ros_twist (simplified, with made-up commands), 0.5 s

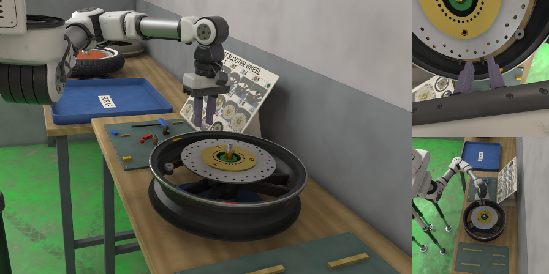R 630 51 181, 0 -1 -100, -98 -20 0, 24. Base. Camera 249 -801 541, 38 83 -40, 92 -38 8

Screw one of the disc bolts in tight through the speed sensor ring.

twist: {linear: {x: -0.061, y: 0.210, z: -0.060}, angular: {x: 0.01, y: -0.01, z: 0.41}}
gripper: {position: 0.024}
cmd_vel: {linear: {x: 0.000, y: 0.000}, angular: {z: 0.000}}
